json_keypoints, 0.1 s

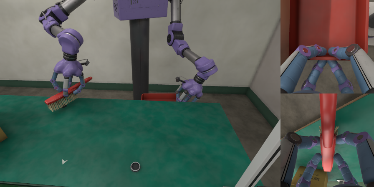R 400 -553 844, -2 -31 -95, 99 -15 2, 50, tips 0 -33 178, 38 1 178, 1 37 178, -34 -1 178. L 548 72 685, -15 -39 -91, -90 -34 29, 12, tips 0 17 178, 16 0 178, -2 -14 177, -14 -2 177. Camera 1193 -414 1301, -78 27 -57, 33 94 -2
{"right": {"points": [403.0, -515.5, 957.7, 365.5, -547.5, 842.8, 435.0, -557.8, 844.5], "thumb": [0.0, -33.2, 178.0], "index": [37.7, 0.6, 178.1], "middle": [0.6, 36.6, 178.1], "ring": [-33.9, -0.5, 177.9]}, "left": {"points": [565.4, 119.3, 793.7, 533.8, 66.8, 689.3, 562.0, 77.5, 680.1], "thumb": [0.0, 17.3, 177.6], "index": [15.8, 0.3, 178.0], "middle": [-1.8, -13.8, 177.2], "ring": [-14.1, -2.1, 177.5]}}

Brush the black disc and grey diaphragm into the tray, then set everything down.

{"right": {"points": [382.5, -527.2, 957.1, 346.1, -555.8, 843.0, 398.0, -574.6, 844.5], "thumb": [0.0, -20.4, 172.6], "index": [18.7, -3.2, 170.1], "middle": [-2.4, 17.6, 170.1], "ring": [-16.8, 3.3, 170.7]}, "left": {"points": [565.5, 119.6, 793.7, 538.8, 68.8, 687.9, 557.1, 75.7, 681.9], "thumb": [0.0, 15.0, 176.5], "index": [8.9, -1.5, 174.1], "middle": [-1.0, -9.8, 175.1], "ring": [-10.2, -2.1, 175.5]}}
